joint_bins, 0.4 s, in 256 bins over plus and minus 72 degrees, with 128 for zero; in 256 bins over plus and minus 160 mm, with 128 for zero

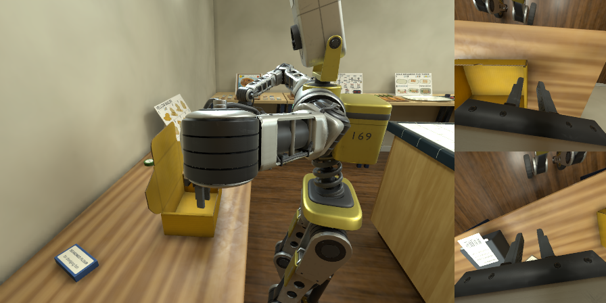R joints 117 66 -123 133 -88 76 -116, 321 -243 147, 0 0 -100, 0 100 0, 28. L joints 115 65 -121 133 -88 77 -116, 321 242 147, 0 0 -100, 0 100 0, 28. Torso joints 466. Base. Camera 101 713 517, 28 -87 -40, -95 -30 -1

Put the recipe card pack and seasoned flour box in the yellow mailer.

128 128 128 128 128 128 129 65 128 128 128 128 128 128 128 65 128 155 126 114
